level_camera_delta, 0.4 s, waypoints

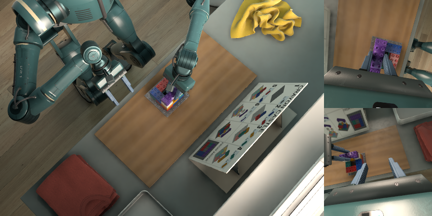R -163 1515 548, 44 78 -44, -71 0 -70, 60. L 15 1610 591, -22 95 -24, -71 1 71, 30. Base. Camera 1711, -2 95 31, 100 2 0

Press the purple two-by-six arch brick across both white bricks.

R500500500 L500519500501500501490 B500500500
